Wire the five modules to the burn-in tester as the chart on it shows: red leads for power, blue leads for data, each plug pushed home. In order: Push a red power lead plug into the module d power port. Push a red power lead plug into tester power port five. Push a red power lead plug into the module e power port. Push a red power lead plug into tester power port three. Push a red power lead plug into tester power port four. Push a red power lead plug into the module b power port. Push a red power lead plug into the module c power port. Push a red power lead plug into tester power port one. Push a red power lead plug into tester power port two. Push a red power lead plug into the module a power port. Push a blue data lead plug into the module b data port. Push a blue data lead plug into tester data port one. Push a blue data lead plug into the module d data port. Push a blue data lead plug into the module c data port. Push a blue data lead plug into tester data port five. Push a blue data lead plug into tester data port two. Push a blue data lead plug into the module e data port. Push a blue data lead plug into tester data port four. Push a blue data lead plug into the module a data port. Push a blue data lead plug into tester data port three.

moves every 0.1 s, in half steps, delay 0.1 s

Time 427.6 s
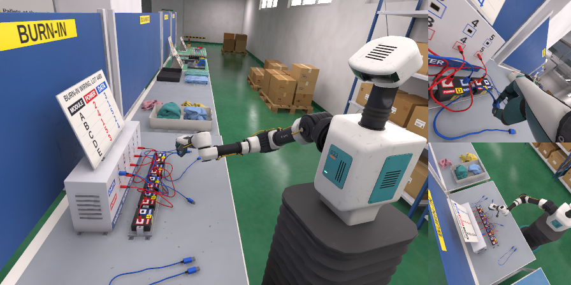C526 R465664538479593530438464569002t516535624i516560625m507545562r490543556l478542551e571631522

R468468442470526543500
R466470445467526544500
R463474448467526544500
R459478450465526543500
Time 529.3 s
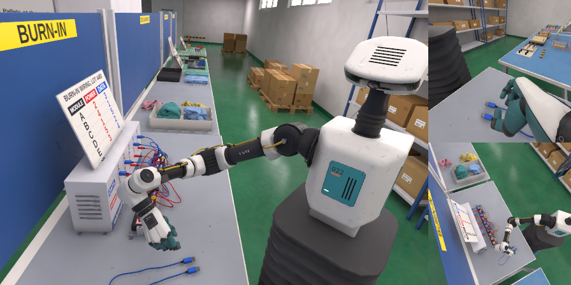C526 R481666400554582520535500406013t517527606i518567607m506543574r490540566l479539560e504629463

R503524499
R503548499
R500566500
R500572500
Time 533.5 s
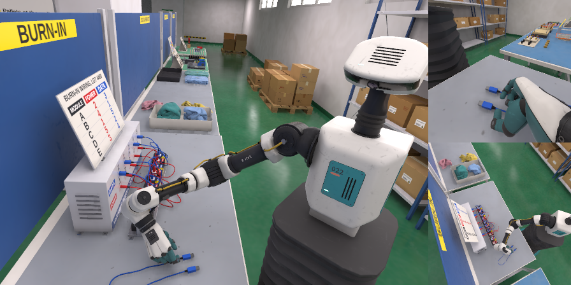C526 R482688404554582520535500406013t517527606i517567607m506543574r490540566l479539560e510637460

R535518510
R532522508
R525522504500498500500
R517522502
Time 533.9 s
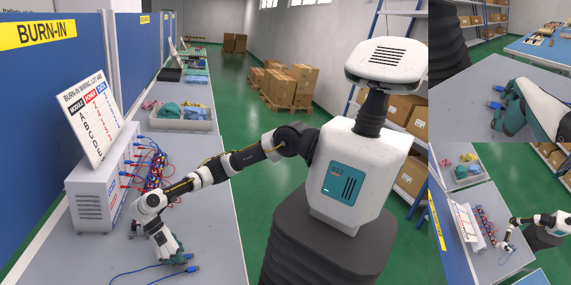C526 R487692406553582520536500407013t517527606i517567607m506543574r490540566l479539560e512638464

R509514500
R504510500
R503508499
R501508498t500505500i500495500
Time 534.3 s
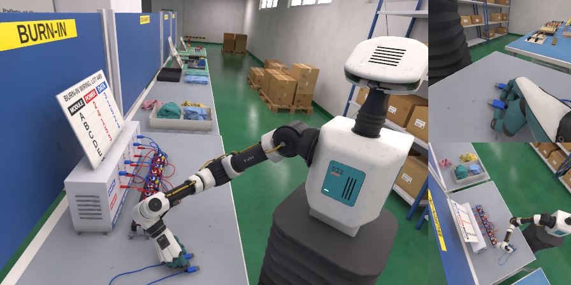C526 R489695407553582521537500407013t517527606i517567607m506543574r490540566l479539560e514640464

R501506498
R503508499i501495500
Ri501495500
Ri500495500
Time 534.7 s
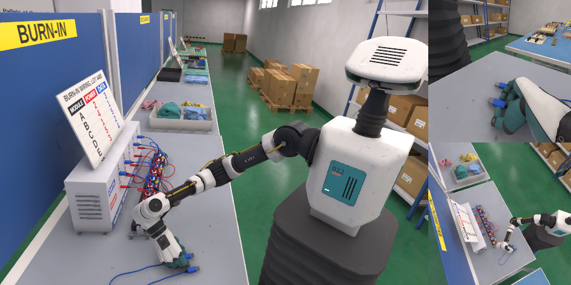C526 R488695406552583520537499407006t518531606i518562608m506543574r490540566l479539559e514640463

Rt499496500i500495500
Rt499502499i500497499
Rt500509496i502491495m500500498r500501498l500500498
R502506501t501517493i503487492m500500497r500500497
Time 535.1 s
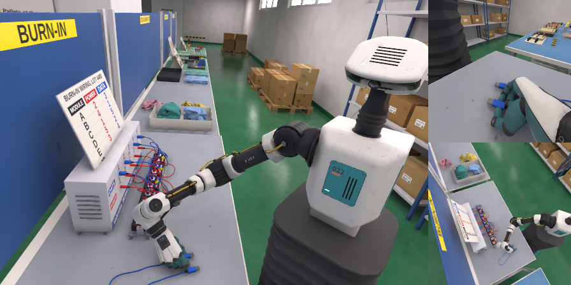C526 R488695406552583520537499407005t518531606i518558608m506543574r490540565l479539559e514640463

Rt501518491i503484490m500500497r500500497l501500497
Rt501518491m500500497r500500497
Rm500500497r500500497l501501498
R502502501i503483489m500500497l500500498
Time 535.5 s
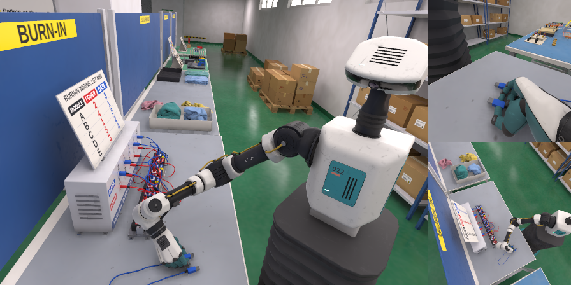C526 R488695406552583520537499407003t519533606i520558608m506543569r490540562l479540556e514640463

R504496502m500500497r500500497l500500498
R504482502
R502466501m500500497r500501497l500501498
R500448496t501513493i503486492m500500497l500501498
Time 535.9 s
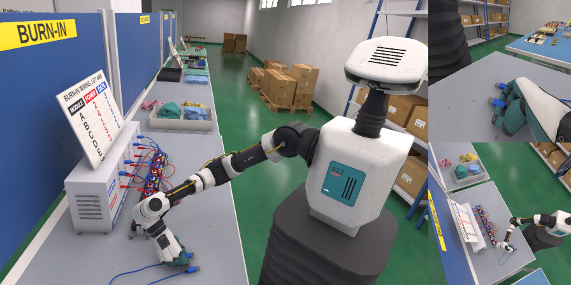C526 R488693407553582521537500407003t518533607i518558608m506543566r490540559l479540554e514638465

R499434490t500509496i502490495m500500497r500501497l500501498
R493426480499502506500t500508496i502491495m500501498r500501498l500501498
R483424468494502519500
R476428457490500531500m500502499r500502499l500501499
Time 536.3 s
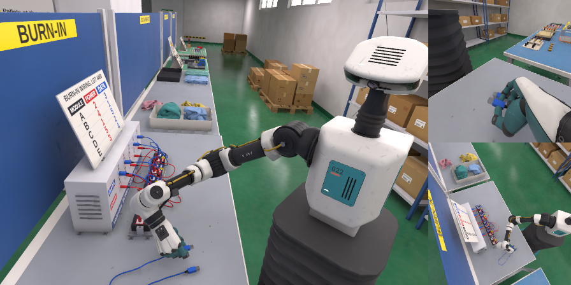C526 R486680403548585519536501407003t518533607i519558609m506544563r490542556l478541551e509630469

R472434451486500538500
R471438445483502543500
R473442444484502546500
R477444442483502548500t500510494i502489493
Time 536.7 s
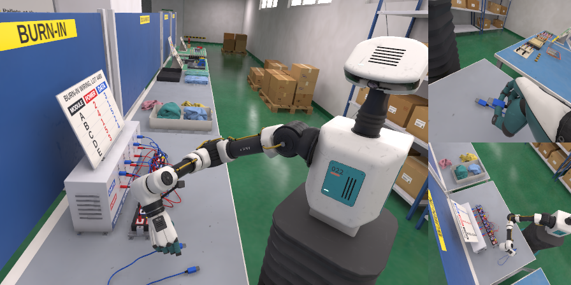C526 R480668393522597510535501406004t518533607i519558609m506545562r490543555l478542550e506622473

R480444441483502548500t500512493i502487492
R483446443483502548500t501514493i503486491
R489448444483500548500t501515491i502484489
R497452451485500544500t501514493i503485491
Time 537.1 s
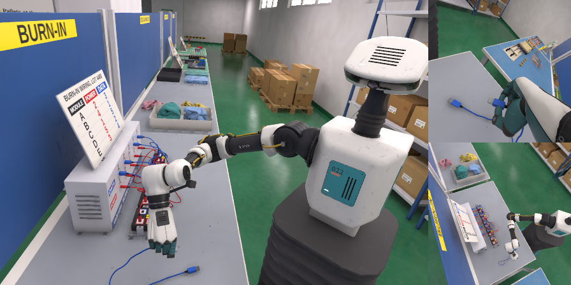C526 R475658381490600499534502406004t518533607i518558608m506545562r490543555l478542550e505620473

R503460461486500538500t501515491i503484489
R506470472488500530500t501514492i502485490
R509482484491500520500t500510495i500489493
R508490490495500513500t501507496i500491495
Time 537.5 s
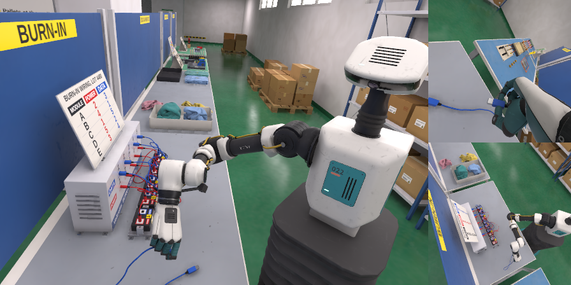C526 R475652375470595491534501406004t518533606i519558609m506545562r490543555l478542550e506621474

hold
hold
R502498496t500507496
hold
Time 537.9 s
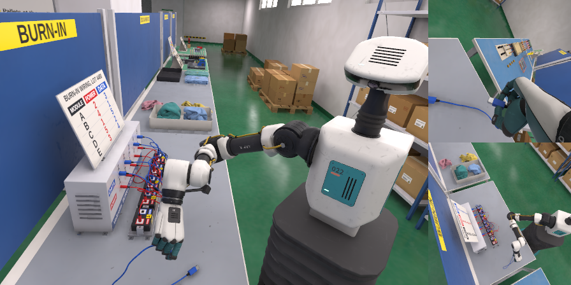C526 R475651375467594490534502406004t518533606i519558609m506545562r490543555l478542550e507621475

hold
hold
R502498496
R501500494
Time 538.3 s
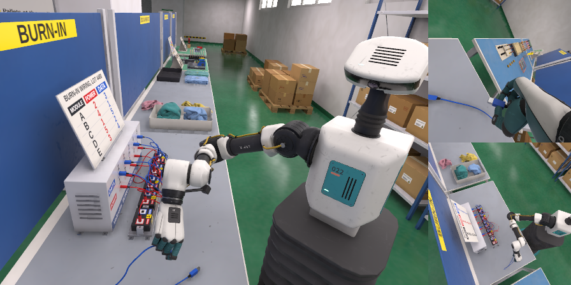C526 R475651375467594490534501406004t518533606i519558609m506545562r490543555l478542550e506621475

hold
hold
hold
hold
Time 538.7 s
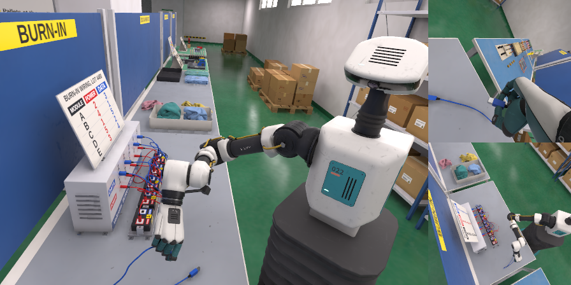C526 R475652375467594490534502406004t518533606i519558609m506545562r490543555l478542550e507623474

hold
B498497497
B494492493
B490487488
